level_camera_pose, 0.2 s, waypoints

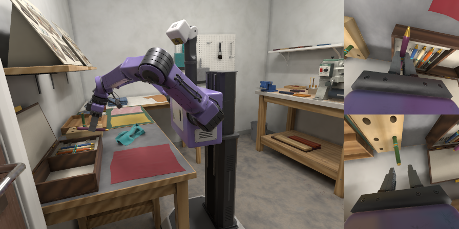R -469 200 997, -69 60 -39, 48 -2 -88, 34. L -378 261 813, -37 93 -5, 27 6 -96, 12. Base. Camera 376, -1 26 97, 100 5 0
R383550499431560461548498412034 L406565453463593495527506404012 B500500500

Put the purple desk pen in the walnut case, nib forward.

R381551500428558462546499411034 L394571446480598494530500404006
